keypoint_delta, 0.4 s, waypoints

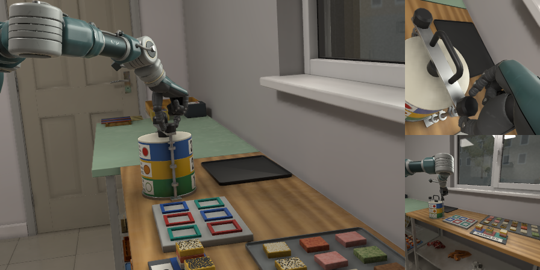R -103 221 1363, 0 100 0, 63 0 77, 20, tips 14 23 124, 16 71 125, 6 45 70, -10 41 62, -21 40 56. Base. Camera 1272, -1 18 98, 100 7 0

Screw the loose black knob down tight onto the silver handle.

R501500499509500515488501488t485513500i514487499m500500500r500500500l500500500 B501501500
